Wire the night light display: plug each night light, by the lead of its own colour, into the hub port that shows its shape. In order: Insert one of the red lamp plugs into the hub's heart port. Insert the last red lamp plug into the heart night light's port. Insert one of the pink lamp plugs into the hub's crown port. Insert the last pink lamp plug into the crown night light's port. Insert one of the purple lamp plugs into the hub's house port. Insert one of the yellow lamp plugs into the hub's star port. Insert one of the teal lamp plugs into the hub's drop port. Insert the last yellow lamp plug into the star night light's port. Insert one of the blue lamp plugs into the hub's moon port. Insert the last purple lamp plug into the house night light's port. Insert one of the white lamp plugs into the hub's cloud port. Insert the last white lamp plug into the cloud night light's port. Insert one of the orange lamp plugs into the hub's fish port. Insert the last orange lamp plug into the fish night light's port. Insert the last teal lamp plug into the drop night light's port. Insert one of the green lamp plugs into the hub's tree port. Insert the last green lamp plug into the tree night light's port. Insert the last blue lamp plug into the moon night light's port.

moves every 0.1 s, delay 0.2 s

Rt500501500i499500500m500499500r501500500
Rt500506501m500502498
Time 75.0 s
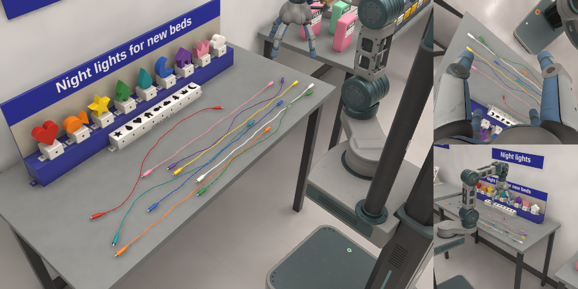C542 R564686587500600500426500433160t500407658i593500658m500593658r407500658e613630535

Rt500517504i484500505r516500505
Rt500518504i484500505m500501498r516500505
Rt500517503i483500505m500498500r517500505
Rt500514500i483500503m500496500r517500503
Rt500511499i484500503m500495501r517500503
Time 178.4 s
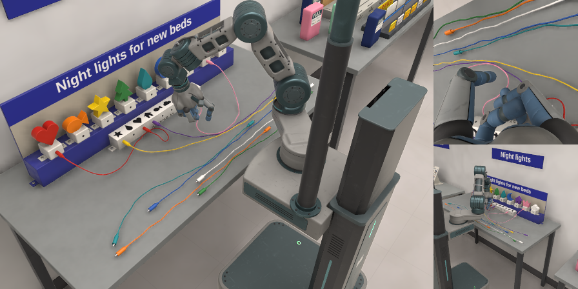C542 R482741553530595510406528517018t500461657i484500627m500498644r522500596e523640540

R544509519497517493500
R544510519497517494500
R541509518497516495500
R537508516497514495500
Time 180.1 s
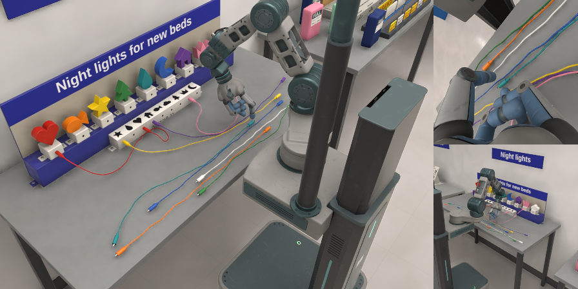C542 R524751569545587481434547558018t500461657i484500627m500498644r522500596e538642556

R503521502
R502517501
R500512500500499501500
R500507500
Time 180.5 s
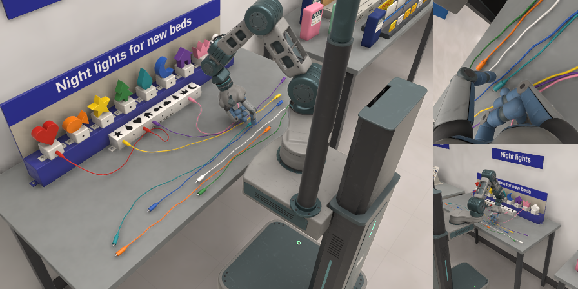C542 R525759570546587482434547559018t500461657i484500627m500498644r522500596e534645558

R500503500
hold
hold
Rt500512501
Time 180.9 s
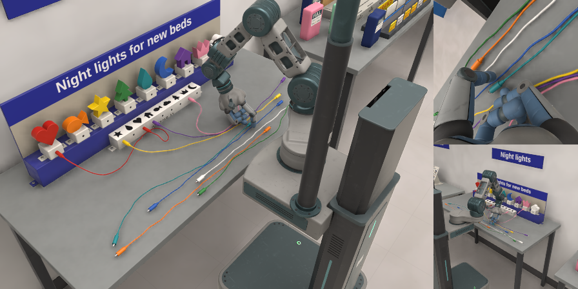C542 R525761570546587482434547558018t500461657i484500627m500498643r522500596e532647559

hold
Rt500513500
Rt500510499
Rt500507499
Rt500507499
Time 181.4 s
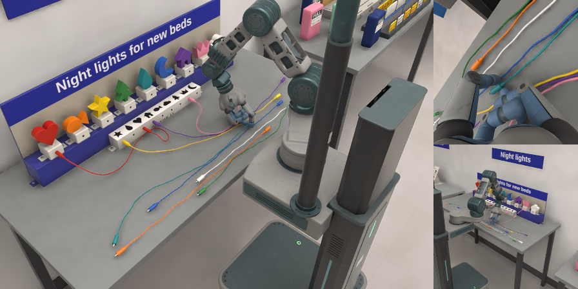C542 R525761569546587482434547558007t500472658i484500627m500498644r522500596e533647559

Rt500510497
Rt500513496
Rt500515494
Rt500516493
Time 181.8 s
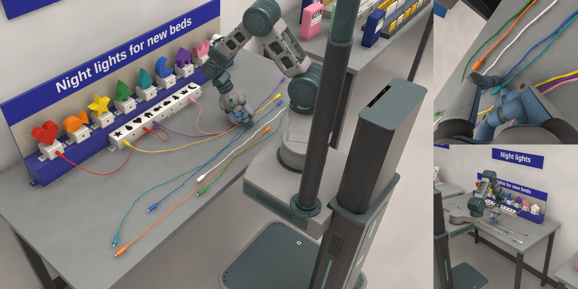C542 R525761569546587482434547558004t500475659i484500627m500498644r522500596e533647559

Rt500517492
Rt500517491
Rt500518490
R499500501t500518490
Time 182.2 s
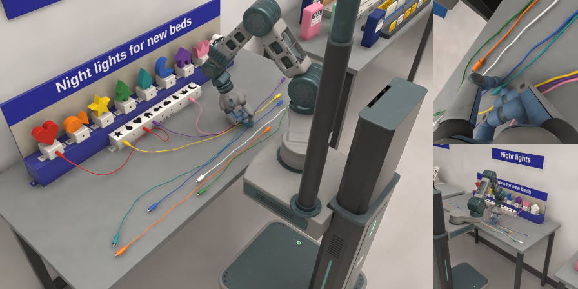C542 R525761569546587482434548558003t500477658i484500627m500499644r522500596e533647559

R499495501m500489491
R497487499501498501500
R491477495502494502500t500515492
R482473490502489503500
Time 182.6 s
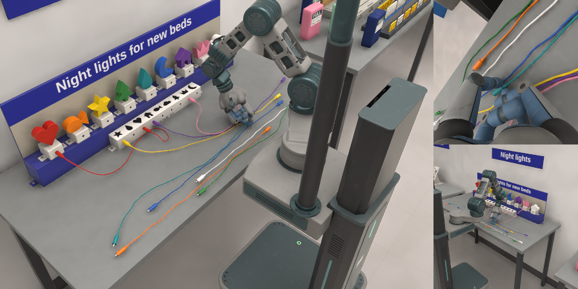C542 R525759570546587482433547558003t500479657i484500628m500501645r522500596e533646559

R471476486503485503500e501492478
R464482482503483504500
R461487480502482505500
R460490480502482505500
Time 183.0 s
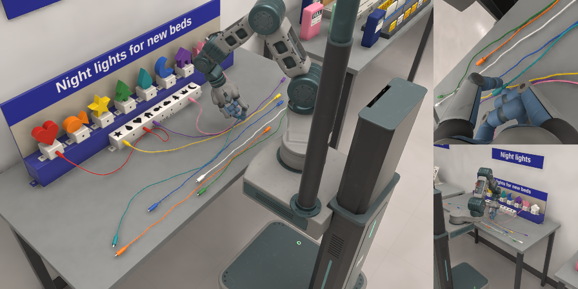C542 R515749565544590494422541547003t500479657i484500628m500501645r522500596e536641551

R460492480502482505500
R460493480502482506500
R461493480501482506500
R460493480500482506500
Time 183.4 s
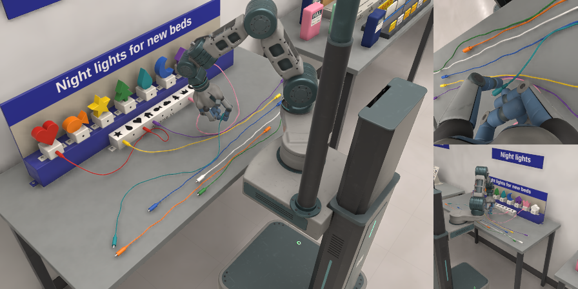C542 R498745558536593508409534525003t500479657i484500628m500501645r522500596e530640543

R460493480500482506500
R461494480500483506500
R461494481500483506500
R461493481499482506500
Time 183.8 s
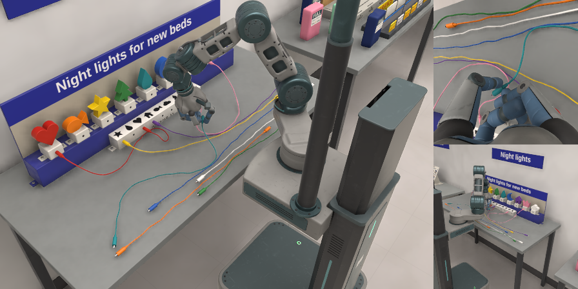C542 R480742550525595516403525499003t500479657i484500628m500501645r522500596e524640537

R462493481499482506500
R462494481499482506500
R462495481498482506500
R461496481497482506500
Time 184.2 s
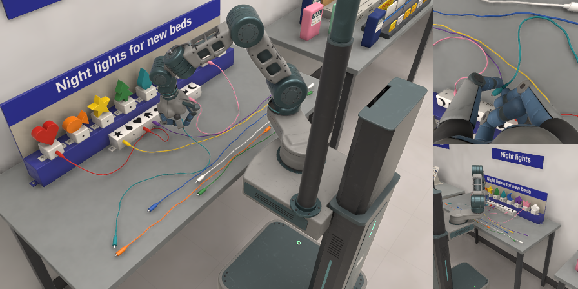C542 R463739542512597520405517474003t500479657i484500628m500501645r522500596e518641532

R462499482497482506500
R464506483497482506500e487511496
R470518487497483505500
R476527493496483505500
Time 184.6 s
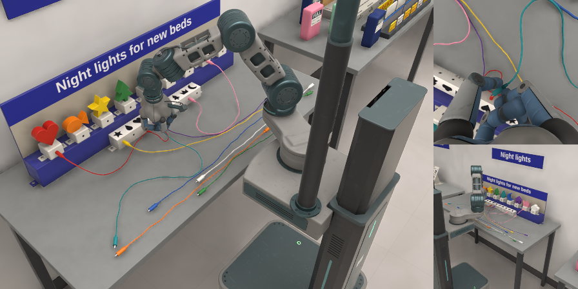C542 R445738534499598518415508448003t500479657i484500628m500501645r522500596e511642529

R478529502496484505500
R480524511497487504500
R482518515498492503500
R485512514
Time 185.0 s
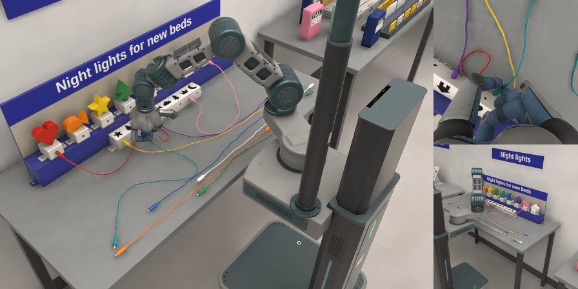C542 R434749533489599512430501429003t500479657i484500628m500501645r522500596e505649529

R489507509499499501500
R495503505
R498501503
hold
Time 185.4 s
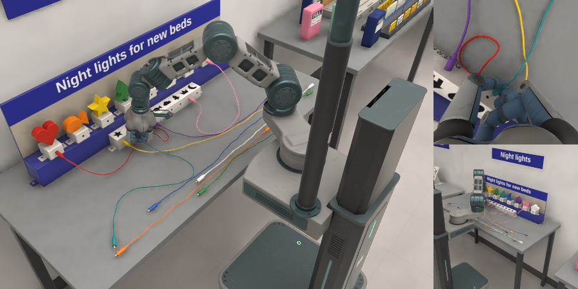C542 R428754537486599509433498425003t500479657i484500628m500501645r522500596e500653533

hold
hold
hold
hold
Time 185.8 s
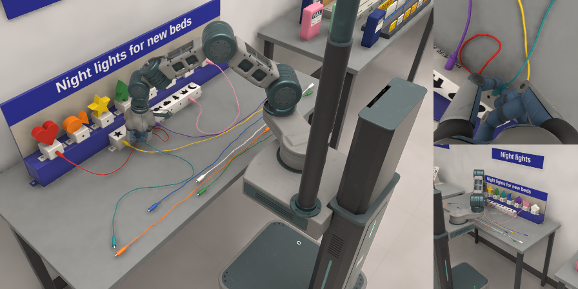C542 R428754538486599509433498425003t500479657i484500628m500501645r522500596e499653533

hold
R499500503500498499500
R497500505500497499500
R496501505
R496500504
R496500503
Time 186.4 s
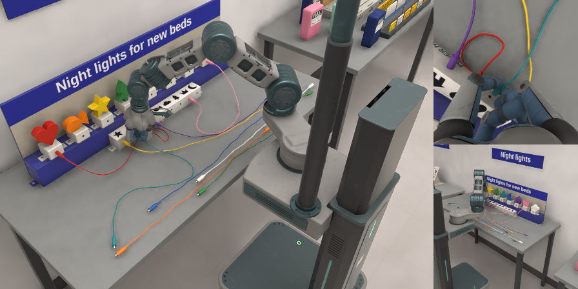C542 R428754539487599509435498424003t500479657i484500628m500501645r522500596e499654534

R497500503
R497500503
R497500503
hold
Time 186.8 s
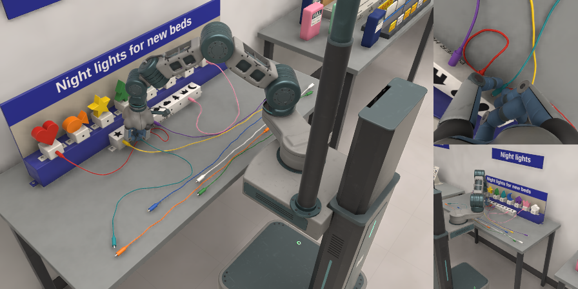C542 R426754540487599509435498424003t500479657i484500628m500501645r522500596e498655534

hold
R499499502
hold
hold
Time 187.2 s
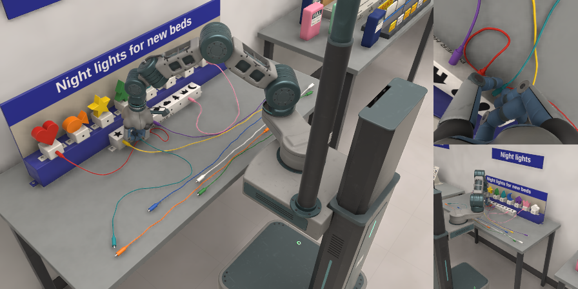C542 R426754541487599509435498424003t500479657i484500628m500501645r522500596e497655534

R498500503
R497500503
R496500504
R496499504
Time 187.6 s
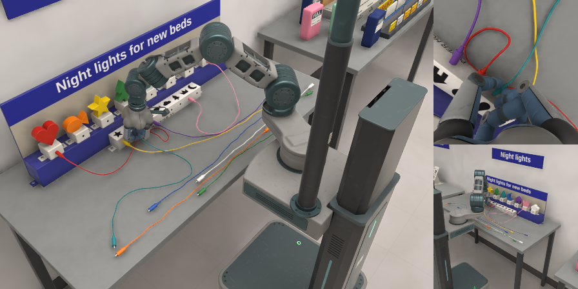C542 R426754541487599509436498424003t500479657i484500628m500501645r522500596e497655535

hold
R498500504
hold
hold
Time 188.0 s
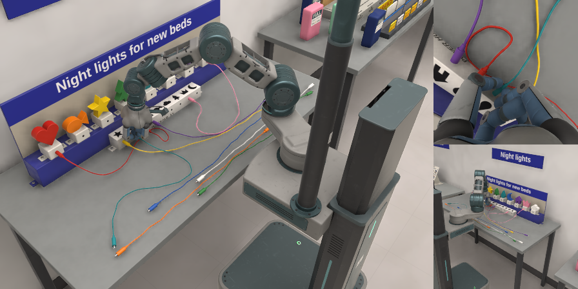C542 R425754542487599509436498423003t500479657i484500628m500501645r522500596e496655535

R499500501
R500500499
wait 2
Rt500489499m500489492
Rt500491497
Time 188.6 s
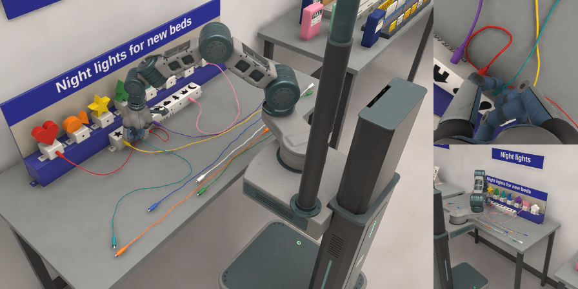C542 R425754542487599509435498424003t500479657i484500628m500501645r522500596e497655535

Rt500491497
Rt500487499
Rt500489502
Rt500493503
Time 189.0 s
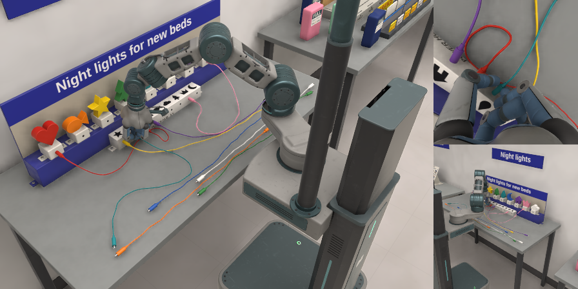C542 R425754541487599509435498424009t500471654i484500628m500499644r522500596e497655535

Rt500498503
hold
hold
hold
R501495498
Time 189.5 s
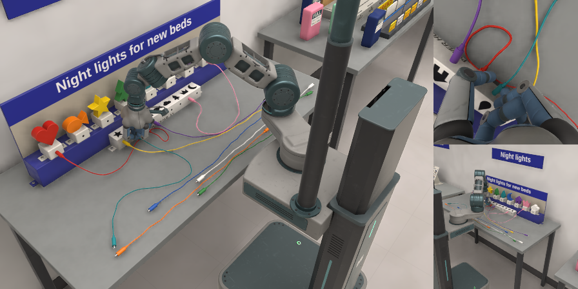C542 R425754541487599509435498424019t500461657i484500628m500498644r522500596e497655535

R502488495
R505478492500502499500m500492493
R507468492501506499500
R511460497503511498500
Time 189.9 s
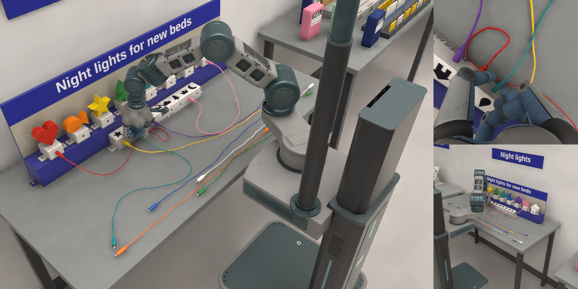C542 R426750540487599509435498424019t500461657i484500627m500498644r522500596e498654534

R517458505504514497500
R528468515504515497500
R538482523504515496500
R543494528504516496500e524491508
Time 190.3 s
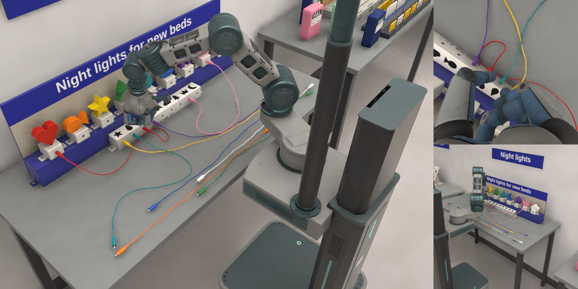C542 R432734540491599515423503436018t500461657i484500627m500498644r522500596e504646531

R543501528504516496500e523495509
R544505528504516495500
R544508528504516495500
R543509528503515495500
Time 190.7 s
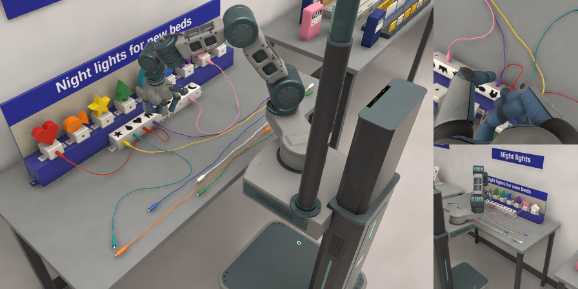C542 R450732552501598521411510456018t500461657i484500627m500498644r522500596e514642534

R544508528502515495500
R544507528502516495500
R544508528503516495500
R544508529502515495500
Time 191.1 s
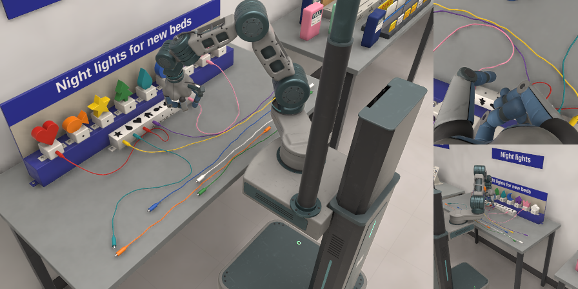C542 R470735563513596523404518478018t500461657i484500627m500498644r522500596e523639538

R544508529501515495500
R544508528501515495500
R543508528501515494500
R543508529501515494500
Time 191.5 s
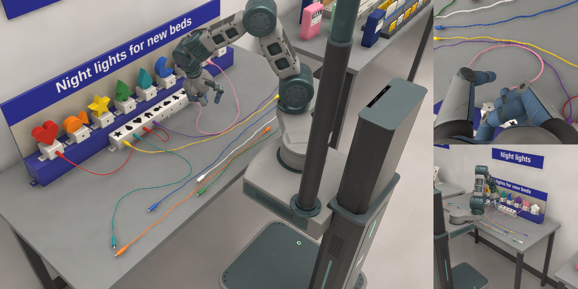C542 R490739575524595521403525501018t500461657i484500627m500498644r522500596e529638543

R544508529501516495500e511505516
R545508528500516495500e512505517
R545508528500515495500e509505518
R544509529500515494500e507508520
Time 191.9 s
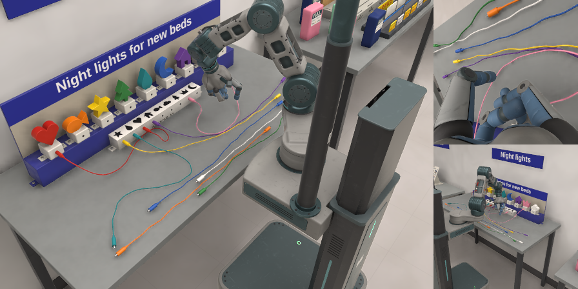C542 R510742587536592515408532523018t500461657i484500627m500498644r522500596e534639549

R544508529499515495500
R545508529499515495500
R544508529499514495500
R540507526499513495500
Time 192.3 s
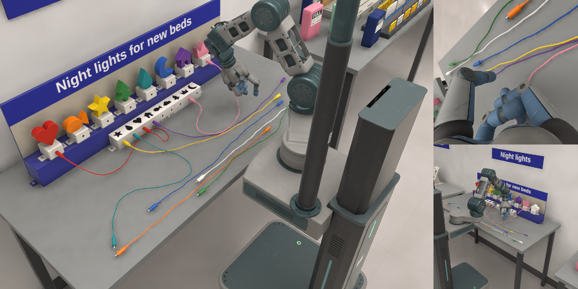C542 R530746598545589504418539542018t500461657i484500627m500498644r522500596e539642558

R537506523499512496500
R530505519499510497500
R523504515500507498500
R515503509500504498500
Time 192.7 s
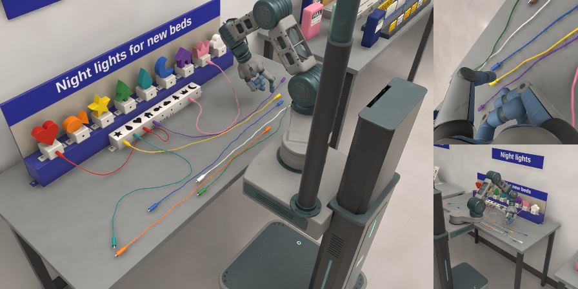C542 R547749608550586492431545556018t500461657i484500627m500498644r522500596e542646568

R509502505500502499500
R504501502
R501500501
hold
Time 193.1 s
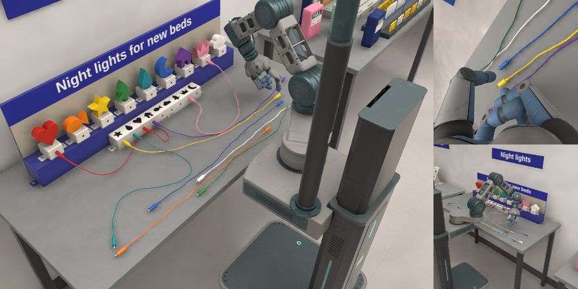C542 R553750612551585489435547560018t500461657i484500627m500498644r522500596e544649573

hold
hold
R502503501
R503508502
R505514503
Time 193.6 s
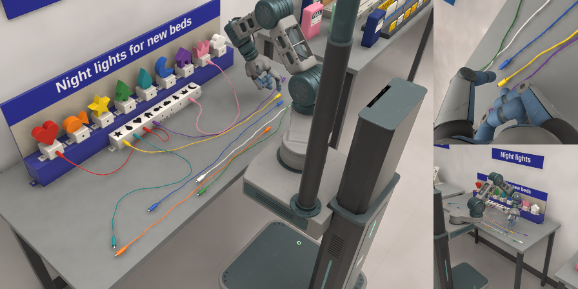C542 R553750612551585489435547560018t500461657i484500627m500498644r522500596e544649573

R506519504501500499500
R505520503
R503517502
R501512501
